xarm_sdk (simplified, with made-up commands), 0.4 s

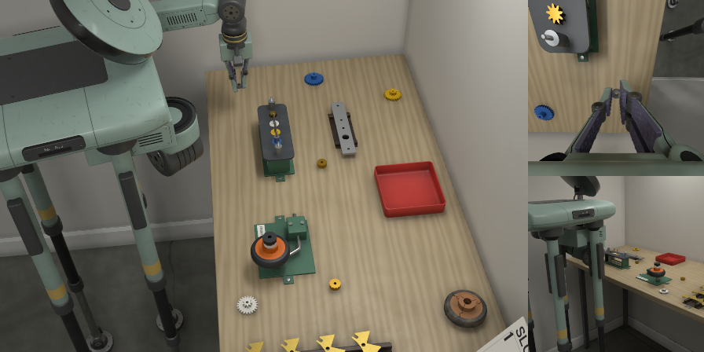R 452 224 115, 0 0 -100, -98 20 0, 12. Base. Camera 122 -1267 1337, 17 67 -72, 96 -29 -4
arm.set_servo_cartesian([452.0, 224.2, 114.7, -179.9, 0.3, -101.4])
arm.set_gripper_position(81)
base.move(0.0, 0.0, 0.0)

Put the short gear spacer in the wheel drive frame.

arm.set_servo_cartesian([474.6, 132.6, 150.7, -179.9, -0.1, -101.4])
arm.set_gripper_position(0)
base.move(0.0, 0.1, 0.0)
